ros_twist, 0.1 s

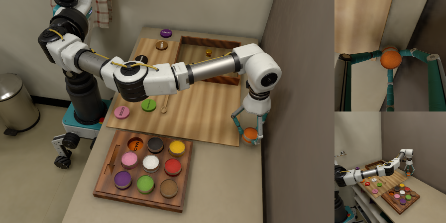R 829 -335 42, 10 -2 -99, 97 -21 10, 49, tips 0 -30 199, 28 16 199, -26 15 199. Base. Camera 650 -950 870, -12 62 -78, 98 19 -1

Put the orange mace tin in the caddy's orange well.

twist: {linear: {x: -0.050, y: -0.013, z: 0.124}, angular: {x: 0.00, y: 0.01, z: 0.04}}
gripper: {position: 0.032}
thumb: {thumb_x: 0.000, thumb_y: 0.034, thumb_z: -0.011}
index: {index_x: -0.046, index_y: -0.028, index_z: -0.022}
middle: {middle_x: 0.043, middle_y: -0.025, middle_z: -0.019}
cmd_vel: {linear: {x: 0.000, y: 0.000}, angular: {z: 0.00}}
